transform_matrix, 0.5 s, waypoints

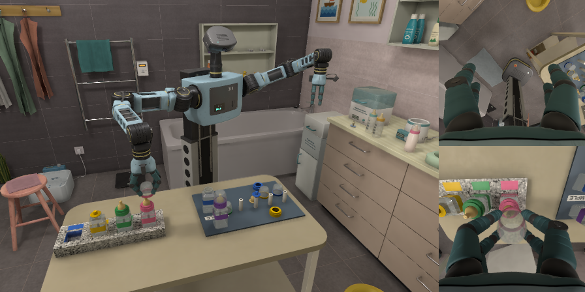R 339 -586 192, 0 0 -100, 44 90 0, 28, tips 19 -22 130, 19 22 130, -19 22 131, -19 -22 130. L 428 364 369, 0 0 -100, 52 -86 0, 112, tips 19 66 131, 19 -66 131, -19 -66 131, -19 66 131. Base. Camera 1149 -941 757, -68 60 -42, 66 75 0
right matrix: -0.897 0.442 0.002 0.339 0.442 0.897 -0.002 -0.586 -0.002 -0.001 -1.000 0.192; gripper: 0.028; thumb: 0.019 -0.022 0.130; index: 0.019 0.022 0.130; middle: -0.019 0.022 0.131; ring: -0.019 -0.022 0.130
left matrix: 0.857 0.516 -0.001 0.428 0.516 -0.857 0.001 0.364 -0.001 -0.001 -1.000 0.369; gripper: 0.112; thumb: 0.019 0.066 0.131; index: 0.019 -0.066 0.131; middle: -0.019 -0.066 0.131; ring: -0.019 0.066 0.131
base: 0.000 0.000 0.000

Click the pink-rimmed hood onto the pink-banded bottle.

right matrix: -0.900 0.436 -0.001 0.336 0.436 0.900 -0.001 -0.592 0.000 -0.001 -1.000 0.189; gripper: 0.014; thumb: 0.019 -0.011 0.126; index: 0.019 0.005 0.124; middle: -0.019 0.003 0.124; ring: -0.019 -0.005 0.124
left matrix: 0.857 0.516 0.000 0.428 0.516 -0.857 0.003 0.364 0.001 -0.003 -1.000 0.369
